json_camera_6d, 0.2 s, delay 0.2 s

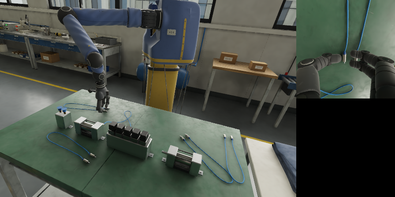R -313 71 1114, -6 82 56, 12 -56 82, 21, tips 0 -23 159, 15 21 160, -15 22 160. Base. Camera 1473, 8 -89 -46
{"arm": {"position": [-0.313, 0.071, 1.114], "rotation": [-0.991, -0.120, 0.066, 0.122, -0.555, 0.823], "gripper": 0.021, "thumb": [0.000, -0.023, 0.159], "index": [0.015, 0.021, 0.160], "middle": [-0.015, 0.022, 0.160]}, "base": [0.000, 0.000, 0.000]}

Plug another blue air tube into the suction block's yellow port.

{"arm": {"position": [-0.317, 0.093, 1.126], "rotation": [-0.991, -0.118, 0.066, 0.120, -0.552, 0.825], "gripper": 0.021, "thumb": [0.000, -0.022, 0.158], "index": [0.015, 0.022, 0.160], "middle": [-0.015, 0.022, 0.160]}, "base": [0.000, 0.000, 0.000]}
